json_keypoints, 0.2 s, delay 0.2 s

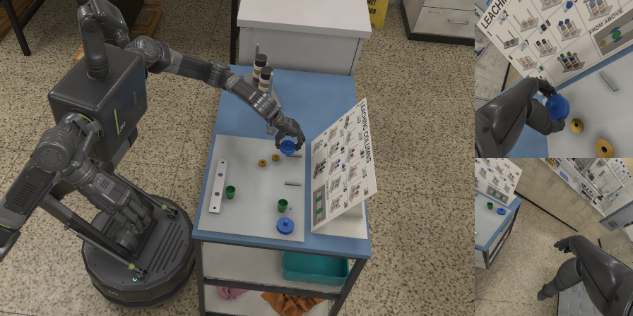R 303 -400 426, 0 0 -100, 100 0 0, 96, tips 15 -12 123, 21 106 124, 4 106 125, -13 107 122, -28 104 102. L 573 268 70, 1 0 -100, -94 -34 -1, 52, tips 15 -13 124, 24 -80 125, 6 -80 125, -10 -42 56, -22 -42 51. Base. Camera 708 -855 1283, -18 63 -76, 95 32 3
{"right": {"points": [303.2, -399.8, 546.2, 244.8, -400.0, 426.4, 360.8, -400.1, 426.0], "thumb": [15.0, -12.0, 123.1], "index": [21.1, 105.7, 124.2], "middle": [3.9, 106.3, 125.3], "ring": [-12.5, 106.7, 121.6], "little": [-28.2, 104.4, 102.2]}, "left": {"points": [572.2, 267.6, 189.9, 538.9, 255.5, 69.7, 607.0, 279.8, 70.2], "thumb": [14.6, -12.8, 124.2], "index": [23.7, -80.2, 125.1], "middle": [6.2, -80.0, 124.9], "ring": [-10.2, -42.1, 56.3], "little": [-21.7, -41.6, 50.8]}, "base": [0.0, 0.0, 0.000]}

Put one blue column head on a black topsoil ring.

{"right": {"points": [302.6, -399.7, 546.5, 244.2, -399.9, 426.7, 360.2, -400.0, 426.4]}, "left": {"points": [521.6, 346.0, 247.8, 495.5, 334.1, 127.8, 547.7, 358.0, 127.8], "thumb": [15.3, -27.8, 122.2], "index": [22.9, -72.0, 124.2], "middle": [5.7, -73.0, 123.8], "ring": [-10.5, -41.9, 56.7], "little": [-21.3, -41.7, 50.6]}, "base": [-0.1, -0.1, 0.000]}
